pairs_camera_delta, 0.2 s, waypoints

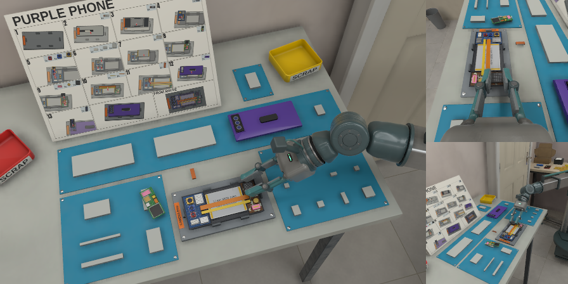R 82 90 864, -78 47 42, -24 -84 49, 23. Base. Camera 813, -4 -53 -85

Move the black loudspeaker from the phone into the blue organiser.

position x=+0 y=+0 z=-2 rotation rx=+3.0 ry=-0.9 rz=+0.0 grip=-6 | base forward=+0 left=+0 turn_left=+0.0
